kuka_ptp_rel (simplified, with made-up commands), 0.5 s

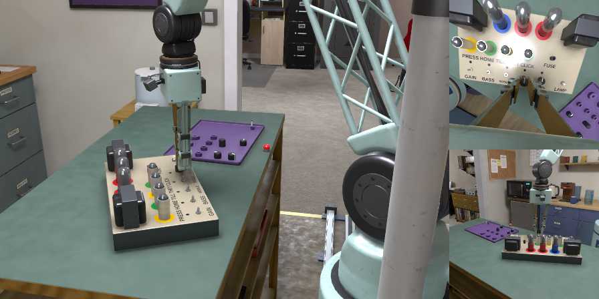R joints 19 25 123 -1 32 -65, 601 -198 111, 0 -1 -100, 73 -68 1, 22. Torso joints 101. Base. Camera -98 750 595, 48 -80 -37, -86 -52 -1

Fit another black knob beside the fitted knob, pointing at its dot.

PTP_REL {A1 -0.20, A2 0.52, A3 0.40, A4 0.07, A5 -0.88, A6 0.28}
GRIP(0.0)
